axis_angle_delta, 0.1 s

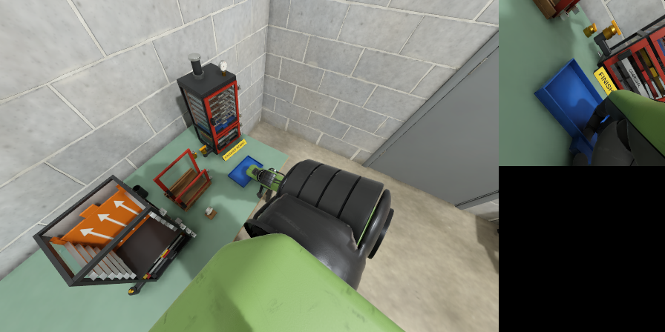R 370 -421 721, 8 -36 -93, 100 4 7, 5, tips 17 32 107, 19 60 108, 6 44 66, -10 37 59. Base. Head -49 57. Camera 96 -53 1521, 36 -42 -83, -76 -65 0

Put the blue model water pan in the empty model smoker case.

position: 0.1 -0.2 1.7; rotation: -0.26 0.92 0.30 0.1; gripper: 0.0; thumb: 0.2 1.6 -0.9; index: 0.3 -1.7 -1.0; middle: 0.0 0.0 0.1; ring: 0.0 0.0 0.0
